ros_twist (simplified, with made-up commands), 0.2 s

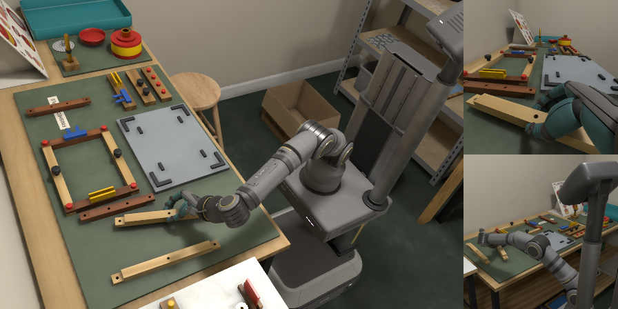R 646 18 40, 64 -20 -74, -30 -96 0, 19, tips 13 22 105, 20 54 105, 6 54 105. Base. Camera 948 639 985, -43 -56 -71, -86 49 13

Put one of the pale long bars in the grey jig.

twist: {linear: {x: -0.012, y: -0.078, z: 0.154}, angular: {x: -0.09, y: 0.01, z: 0.56}}
gripper: {position: 0.004}
thumb: {thumb_x: 0.000, thumb_y: 0.000, thumb_z: 0.000}
index: {index_x: 0.000, index_y: 0.000, index_z: 0.000}
middle: {middle_x: 0.000, middle_y: 0.000, middle_z: 0.000}
cmd_vel: {linear: {x: 0.000, y: 0.000}, angular: {z: 0.00}}
